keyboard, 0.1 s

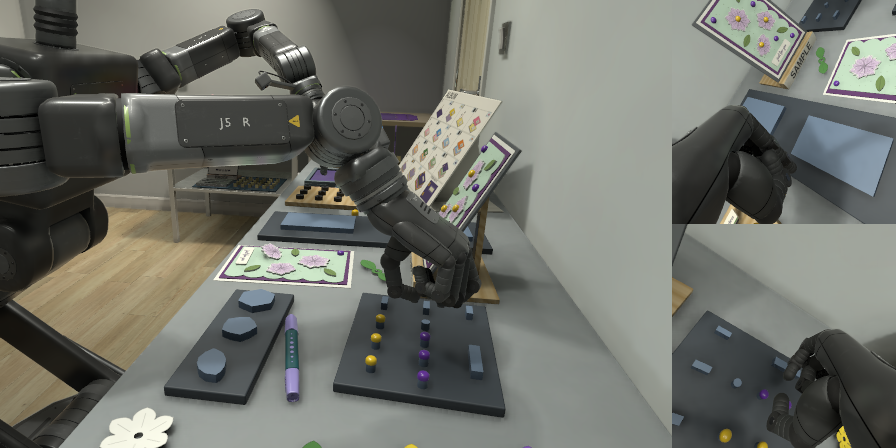R 110 263 486, 0 100 0, 96 0 -29, 7, tips 18 31 106, 18 63 108, 7 43 74, -10 40 66, -22 39 59. L -16 212 962, 0 100 -1, -74 0 67, 0, tips 21 -44 80, 18 -46 124, 7 -44 75, -10 -40 66, -22 -39 60. Base. Camera 325, 1 32 95, 100 -3 0

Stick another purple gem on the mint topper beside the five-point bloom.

R> f8
